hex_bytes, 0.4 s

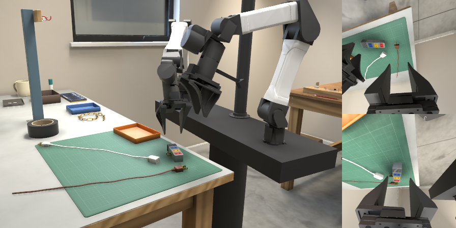R 10 329 984, 12 85 -51, 98 0 22, 56. L 94 221 841, -37 90 -22, 42 -5 -91, 45. Camera 398, 0 26 96, 100 -1 0

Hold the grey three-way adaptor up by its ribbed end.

7FD8128287FF8037E740D7FD7FF7F57FC7E8809665
